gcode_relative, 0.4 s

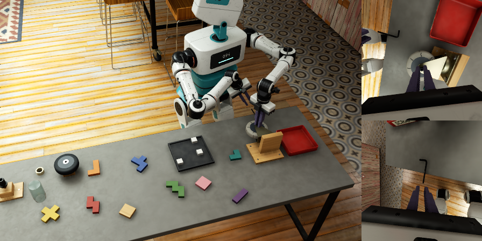R 281 93 909, 13 48 -87, -23 -84 -50, 16. L 497 -20 971, 1 0 -100, 99 16 1, 12. Base. Camera 1456 -1081 2342, -61 37 -70, 52 86 0

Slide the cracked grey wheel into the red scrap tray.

T2 G91 G1 X-0.1 Y0.2 Z19.0 A0.0 B0.0 C0.2 S7.1
